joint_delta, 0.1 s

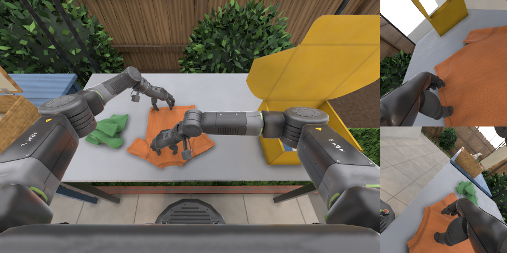R joints 66 17 -95 97 70 -44 -9, 347 97 40, 0 1 -100, 1 100 1, 55, tips 16 19 126, 20 85 129, 4 92 125, -12 96 122, -28 97 106. L joints 71 19 -86 34 121 -61 -81, 600 144 35, 0 -1 -100, -16 99 -1, 56, tips 16 -19 126, 20 -88 128, 4 -92 125, -13 -95 122, -28 -94 107. Torso joints 331. Base. Head 0 54. Camera 74 1 631, 57 0 -82, 0 -100 0

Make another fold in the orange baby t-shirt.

R510486508501492485529522t499484498i501515496m500498500r500496500l500487503 L513526485542503510530518t499516498i501492498m500502500r500505500l500505501 B500500500 E500499
